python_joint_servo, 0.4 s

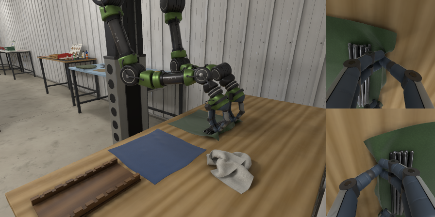R joints -21 11 87 -18 -57 -155, 594 -56 893, 8 0 -100, -100 0 -8, 0, tips 0 -6 146, 12 5 147, -12 4 148. L joints -17 9 90 -14 -56 -160, 595 93 894, 9 0 -100, 100 0 9, 0, tips 0 6 146, 12 -2 147, -12 -3 148. Torso joints 718. Base. Camera 980 -808 1279, -65 68 -34, 73 69 -1
right.servo_j([-0.373, 0.192, 1.522, -0.313, -0.989, -2.699])
right.gripper.move(0.000)
right.move_thumb(0.000, -0.006, 0.146)
right.move_index(0.012, 0.005, 0.147)
right.move_middle(-0.012, 0.004, 0.148)
left.servo_j([-0.293, 0.161, 1.564, -0.250, -0.974, -2.787])
left.gripper.move(0.000)
left.move_thumb(0.000, 0.006, 0.146)
left.move_index(0.012, -0.002, 0.147)
left.move_middle(-0.012, -0.003, 0.148)
torso.move(0.718)
base.move(0.000, 0.000, 0.000)

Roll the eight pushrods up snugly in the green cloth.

right.servo_j([-0.402, 0.103, 1.623, -0.402, -0.899, -2.628])
right.gripper.move(0.001)
right.move_thumb(0.000, 0.006, 0.140)
right.move_index(0.012, -0.006, 0.142)
right.move_middle(-0.012, -0.006, 0.143)
left.servo_j([-0.321, 0.068, 1.663, -0.332, -0.876, -2.723])
left.move_thumb(0.000, -0.007, 0.140)
left.move_index(0.012, 0.008, 0.142)
left.move_middle(-0.012, 0.007, 0.143)
